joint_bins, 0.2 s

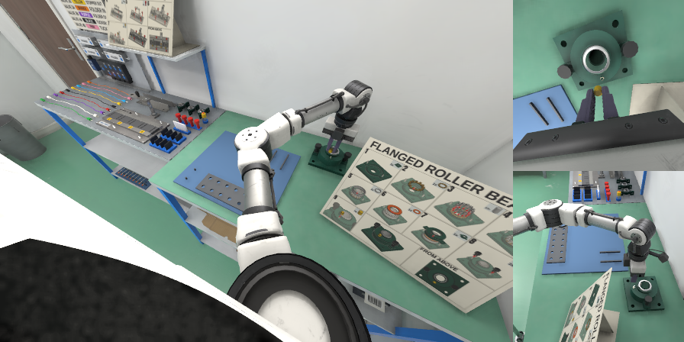R joints -37 88 79 79 -86 -101 -35, 837 -16 958, 0 0 -100, -11 -99 0, 14. Torso joints 644. Base. Head 26 50. Camera 239 34 1431, 58 28 -77, 44 -90 0

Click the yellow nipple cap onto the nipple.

132 129 130 124 127 130 115 20 128 128 128 128 128 128
